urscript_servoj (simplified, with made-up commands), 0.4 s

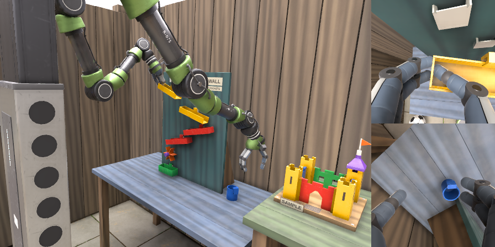R joints 10 32 38 -24 -34 -144, 677 -350 199, 0 -1 -100, -86 51 0, 78, tips 0 -48 146, 12 47 147, -12 47 146. L joints 5 16 122 30 -110 80, 610 235 556, 60 21 -77, -7 -95 -32, 0, tips 0 6 144, 12 -7 146, -12 -7 146. Torso joints 730. Base. Camera -308 -829 588, 72 67 -18, 69 -72 4
right: servoj([0.1707, 0.5623, 0.6646, -0.4238, -0.6013, -2.5053])
right: rq_move(97)
right: set_thumb([0.000, -0.048, 0.146])
right: set_index([0.012, 0.047, 0.147])
right: set_middle([-0.012, 0.047, 0.146])
left: servoj([0.0834, 0.2810, 2.1271, 0.5305, -1.9117, 1.4048])
left: rq_move(255)
left: set_thumb([0.000, 0.006, 0.144])
left: set_index([0.012, -0.007, 0.146])
left: set_middle([-0.012, -0.007, 0.146])
set_torso([0.730])
set_base([0.000, 0.000, 0.0000])

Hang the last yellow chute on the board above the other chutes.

right: servoj([0.1708, 0.5605, 0.6683, -0.4226, -0.6025, -2.5067])
right: rq_move(96)
right: set_middle([-0.012, 0.047, 0.147])
left: servoj([0.0799, 0.3145, 2.1101, 0.5618, -1.8840, 1.5231])
left: set_thumb([0.000, -0.020, 0.128])
left: set_index([0.012, 0.018, 0.132])
left: set_middle([-0.012, 0.018, 0.132])
set_base([0.000, 0.000, -0.0001])
